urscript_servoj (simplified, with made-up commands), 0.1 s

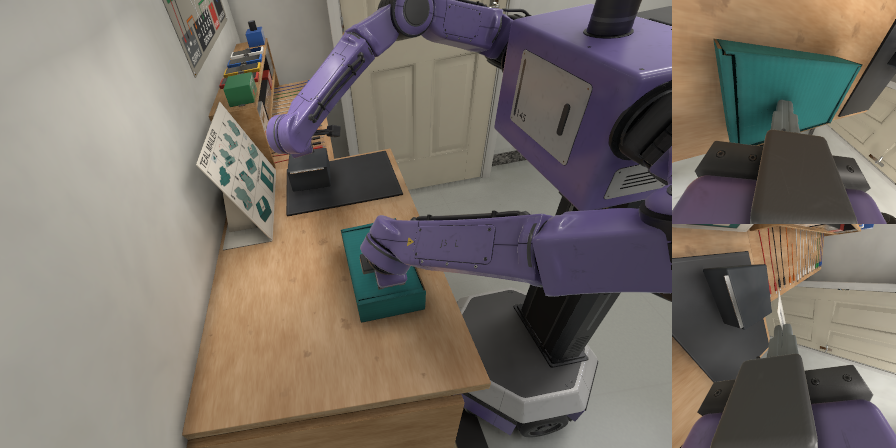R joints 119 -6 22 62 -26 -121 76, 591 -262 206, -9 -86 -50, 8 -51 86, 0. L joints 117 45 44 108 -37 -46 45, 478 118 77, 0 -50 -86, 0 -86 50, 0. Torso joints 772. Base. Camera 552 578 642, 0 -74 -67, -98 13 -15
right: servoj([2.0832, -0.0997, 0.3844, 1.0862, -0.4457, -2.1151, 1.3245])
right: rq_move(255)
left: servoj([2.0367, 0.7846, 0.7711, 1.8781, -0.6489, -0.7990, 0.7774])
left: rq_move(255)
set_torso([0.772])
set_base([0.000, 0.000, 0.0000])

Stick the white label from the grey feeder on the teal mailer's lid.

right: servoj([2.0887, -0.1582, 0.4346, 1.0921, -0.3543, -2.2082, 1.2316])
left: servoj([2.0258, 0.7740, 0.7686, 1.8695, -0.6503, -0.7969, 0.7777])
set_base([0.000, 0.000, -0.0005])
